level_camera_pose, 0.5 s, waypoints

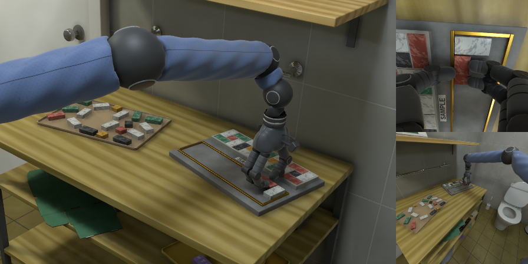R 226 760 1247, -1 100 0, -78 0 -62, 20, tips 0 -23 159, 15 20 160, -15 20 160. Base. Camera 793, 2 44 90, 100 -5 0
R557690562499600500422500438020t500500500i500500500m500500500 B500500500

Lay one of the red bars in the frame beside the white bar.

R556690562500600500422500438026t500497500i500503500m500503500
